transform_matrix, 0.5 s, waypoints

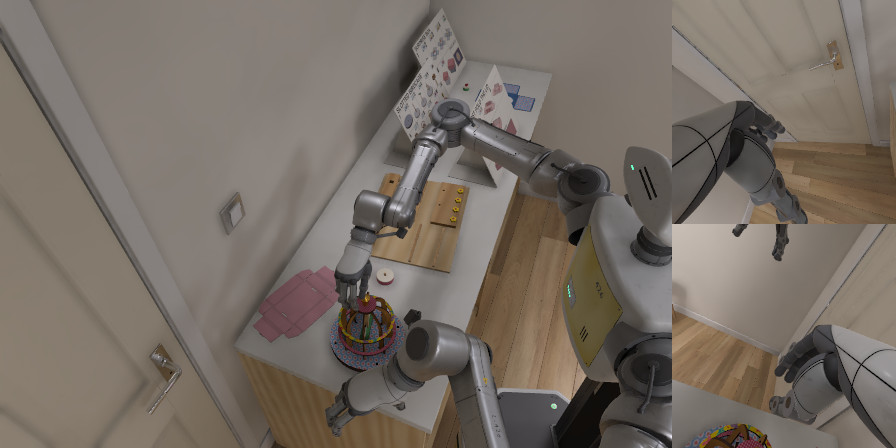R 609 -78 287, -2 25 -97, 48 85 21, 28, tips 15 29 134, 25 72 136, 7 73 135, -11 44 72. L 569 250 414, 0 0 -100, -96 -29 0, 104, tips 9 10 133, 25 -112 135, 6 -113 135, -11 -113 131. Base. Camera 531 625 1310, 11 -68 -73, -99 -8 -7
right matrix: -0.877 0.479 -0.019 0.609 0.460 0.852 0.249 -0.078 0.136 0.210 -0.968 0.287; gripper: 0.028; thumb: 0.015 0.029 0.134; index: 0.025 0.072 0.136; middle: 0.007 0.073 0.135; ring: -0.011 0.044 0.072
left matrix: 0.294 -0.956 -0.001 0.569 -0.956 -0.294 -0.004 0.250 0.003 0.002 -1.000 0.414; gripper: 0.104; thumb: 0.009 0.010 0.133; index: 0.025 -0.112 0.135; middle: 0.006 -0.113 0.135; ring: -0.011 -0.113 0.131
base: 0.000 0.000 0.000

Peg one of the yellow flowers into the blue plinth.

right matrix: -0.668 0.736 0.112 0.645 0.697 0.565 0.441 -0.228 0.261 0.373 -0.890 0.225
left matrix: 0.294 -0.956 -0.002 0.569 -0.956 -0.294 -0.003 0.249 0.003 0.003 -1.000 0.414
